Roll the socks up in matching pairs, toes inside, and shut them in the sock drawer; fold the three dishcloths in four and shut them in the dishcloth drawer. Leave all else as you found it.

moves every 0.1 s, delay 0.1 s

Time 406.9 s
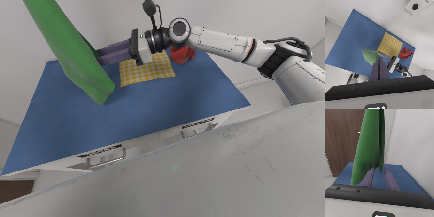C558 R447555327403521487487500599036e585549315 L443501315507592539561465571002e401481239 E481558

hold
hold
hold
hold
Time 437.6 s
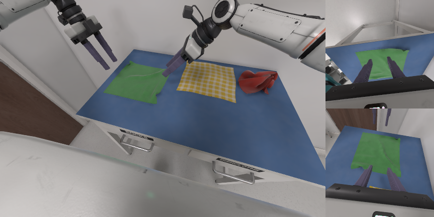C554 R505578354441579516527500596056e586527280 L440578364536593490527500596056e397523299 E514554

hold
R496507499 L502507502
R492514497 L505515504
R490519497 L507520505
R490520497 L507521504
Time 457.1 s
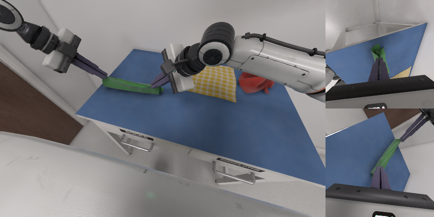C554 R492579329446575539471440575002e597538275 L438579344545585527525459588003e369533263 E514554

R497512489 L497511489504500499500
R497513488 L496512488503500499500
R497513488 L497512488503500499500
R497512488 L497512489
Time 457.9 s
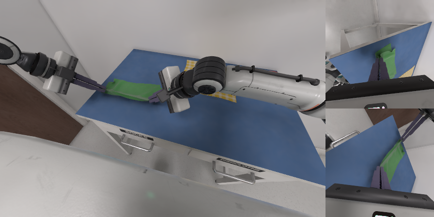C554 R489589320446575539471440575002e598545274 L436589334546582534524451584003e365537247 E514554

R498507492 L498506493
L499504496
hold
hold
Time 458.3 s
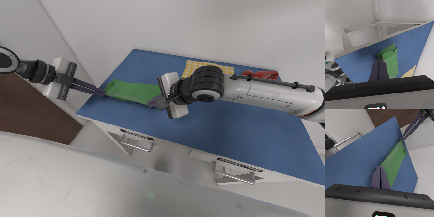C554 R489592317446575539471440575002e598547274 L435592331547581535524450584003e365538243 E514554

R500500500
hold
R500500500500500500510 L500500501501500500505
R500499499500500500506 L499499501
R500498499500500500510 L499499500500500500509
R501497500 L499498500
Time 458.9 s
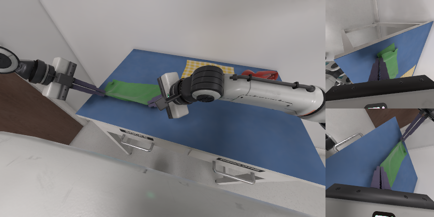C554 R488592317446575539471440575002e598547274 L435592331547581535524450583003e365538243 E514554

R501497500500500500506 L500498500500500500506
R501497500 L500497500
R501497500500500500506 L500497500500500500506
R501497500e501494500 L499497500
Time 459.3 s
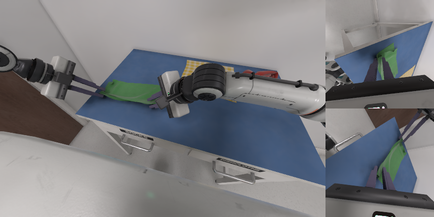C554 R489590317446575539471440575024e598546274 L435590331547581535524450583024e365538243 E514554

R501495500 L498495500
R502492500500499500500 L497491500
R503488499501498499500 L496488500
R505485499502497498500 L494485500
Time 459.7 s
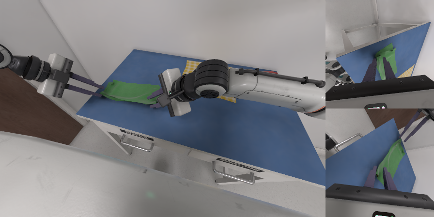C554 R490588316446575539470440574024e599544274 L434588331547581535524450583024e365538242 E514554

R506486499502496498500 L494485499
R506487499502496499500 L496486500
R507488498502495499500 L499489500
R508491499502494498500 L501492501499500500500
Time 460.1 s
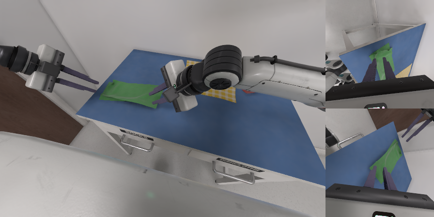C554 R492582316445575538465438571024e601540273 L432582331547581535524450583024e365538241 E514554

R509493500502494498503 L504493502497500501503
R511493502503493498500 L507494503496500501500
R514494503503492497505 L510494504496501501504
R515494503504492496500 L511494506495501501500
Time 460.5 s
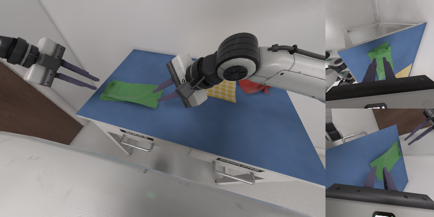C554 R497578316444575535455437563024e605538270 L434579332546583531524454585027e365537246 E514554

R516494504504491497506 L513494507493500501500
R518494506504490497500 L516495507492501501500
R519495507504490496500 L518495507492501501504
R519495507505489496500e509495492 L519495508492501501500
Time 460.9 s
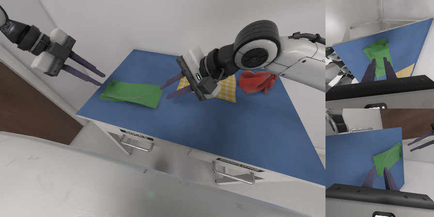C554 R505575318443576532443436552030e610537266 L440576335546586521526464590032e367534258 E514554

R520494507505489496504 L520496509492501502500
R521495508505489496500 L522496509491500502500
R522496508506488496500 L523496509491500501503e518487531
R522496508506487495500 L523496509492501501500
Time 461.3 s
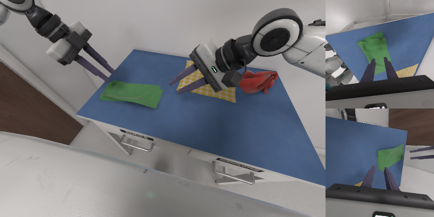C554 R514573322443577528432436536034e614536263 L450574339544590509528477593035e374530273 E514554

R523496508505487495503 L523496509492501502500
R522497508505487495500 L524498509492501502500
R522498508506488495500 L524498509493501501503
R523497508506488495500 L524498509494500501500
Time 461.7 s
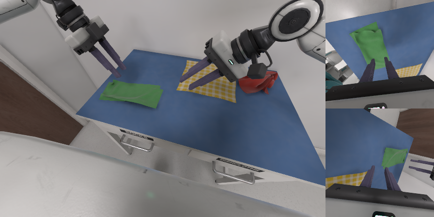C554 R524572325443579523422439515037e616536261 L460573343541591496530490595038e384525287 E514554

R523498508506487495503 L524498508495500501500
R521499507506487496500 L524499508495500500500
R520499506505488496500 L522499507496500500504
R520499506505488495500 L521499506
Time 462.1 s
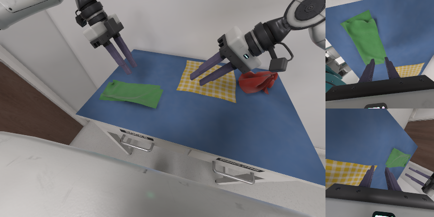C554 R534570329444580520417444494040e617537259 L471572346541591488530499595042e394523297 E514554

R520500505506488495500 L521500505500500500500
R520501505506488495500 L522501505500500500500e516495509
R521503505506487495500 L523502505
R521503504506486495500e501497499 L524503504
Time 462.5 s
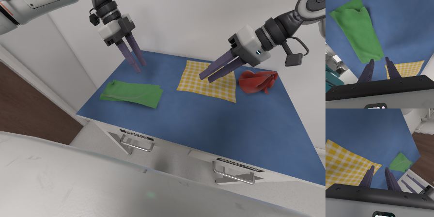C554 R543571331447583516417452473040e617537259 L481572349540591487530500595042e402521302 E514554

R521505504506486495500e501496499 L525505504
R522506505507486494500 L527505504
R523507504507485494500 L527506503
R524508504507484494500 L528508503
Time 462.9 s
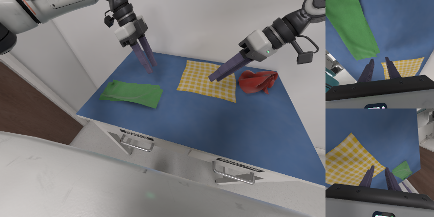C554 R551573333449585514421461453040e618536259 L491574350540591487530500595042e411521306 E514554

R524509504507484494500 L528508504
R523510504507485494500 L528508503
R522509504507485494500 L528508502e522499506
R522509504507485494500 L527509502
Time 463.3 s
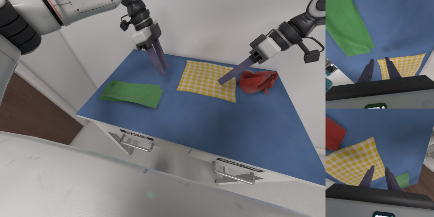C554 R563577335454588511434475429040e618537259 L505578352540591487530500595042e421522310 E514554

R521510504507486495500 L526508503
R520510503506486495500 L525508503
R519509503506487495500 L524508502
R517508503506488495500 L522508501
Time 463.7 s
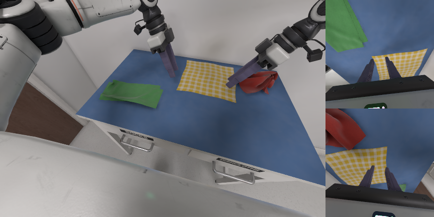C554 R571581336458590510448486415040e618538259 L515581353540591487530500595042e431523313 E514554

R516507502505489496500 L520507502
R514507502504491496500 L517506502
R512506502504492497500 L514505501
R510504502503493497500 L512504501
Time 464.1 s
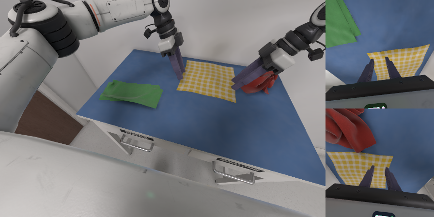C554 R578584337462592511463496407040e618538258 L524584354540591487530500595042e440525314 E514554

R507502501502496498500 L509502501
R502501500
hold
hold
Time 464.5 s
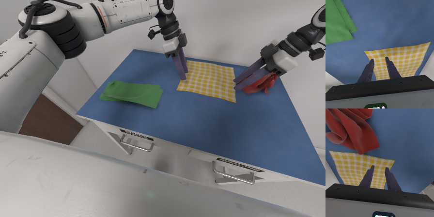C554 R582585338464593511470500405040e618539258 L528585354540591487530500595042e444526314 E514554

hold
R500505500 L500505500
R500510500 L500510500e499502500
R500513500 L500514500e499503500
R499514501 L500514500
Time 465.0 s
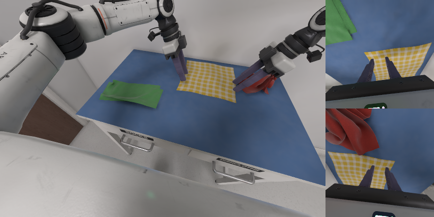C554 R581588338464593511469500405040e618540258 L528588354540591487530500595042e443527314 E514554

R500513500 L500513500
R500511500 L500511500
R500507500 L500507500
R500505500 L500505500
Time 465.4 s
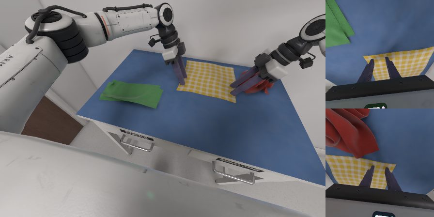C554 R581593338464593511469500405040e619542257 L528593354540591487530500595042e443530314 E514554

R500504500 L499504500
R500503500 L500503500
R500502500 L500502500
R500502500 L500502500
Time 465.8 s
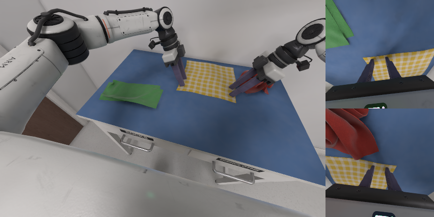C554 R581595338464593511469500405040e619543257 L528595354540591487530500595042e443531314 E514554

hold
hold
R498502497e502497499 L498502497
R495502494 L495502494
R492502492 L492502492
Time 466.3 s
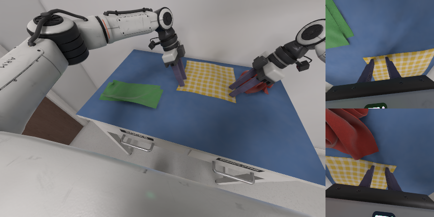C554 R581595338464593512469500405040e619543257 L527595354541591487530500595042e442531314 E514554

R491502490 L490502491
R490502489 L489502490
R489502488 L489502488
R488502487 L488502487e485496499
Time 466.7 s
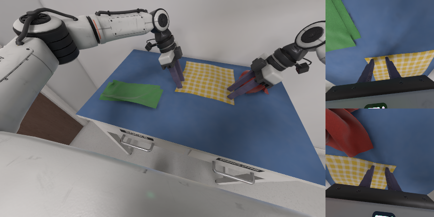C554 R578595334464593512469501405040e621543254 L524595350541590488530499595042e436530314 E514554

R487502487 L487502487e484495498
R487502487 L487502487
R488502487499499500503 L487502487
R488502487499499500503 L488502488
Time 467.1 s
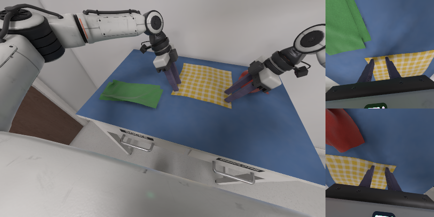C554 R573595329465593512469501405040e623543251 L519595345541590488530499595042e428528313 E514554

R488502487499500501503 L488502488
R489502488499500501503 L489502489
R490502489 L490502490
R491502491499500500497 L491502491
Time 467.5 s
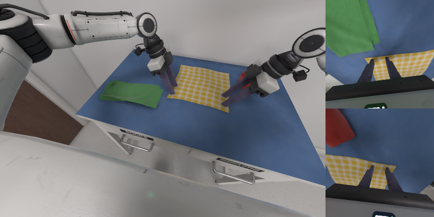C554 R568595324464593512470500405043e624544249 L514595340541590488530499595042e422528311 E514554

R493502492 L492502493
R495502494 L495502495
R496501497 L496502496
R497499498 L497499498
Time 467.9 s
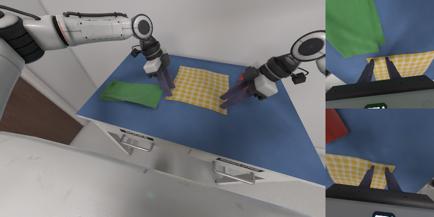C554 R565595321465593512469500405040e625544248 L512595337541590488530499595042e418528310 E514554

R498496499 L499496500
R500492501 L500493501
R501491503500500501503 L501491503
R502493508 L502493509e507495502
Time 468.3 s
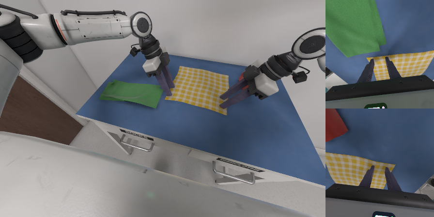C554 R565593321465593511470500405040e625543248 L511593337540591487530500595042e418527310 E514554

R504496515 L505495515e511497503
R506497522 L506497521e515500504
R508497526501500499503 L507498525e520501505
R507497524 L507498524
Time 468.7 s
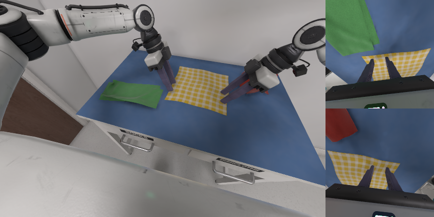C554 R566591326464593511470499405043e622543253 L513591342540591487530500595042e423526311 E514554

R506499519 L506498519
R503499511 L503499511
hold
hold
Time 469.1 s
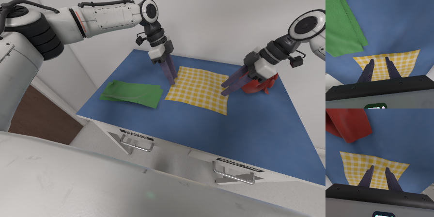C554 R569590335464593511470500405043e618542258 L515590351540591487531501595042e430527313 E514554

hold
hold
hold
R503502503 L504501503
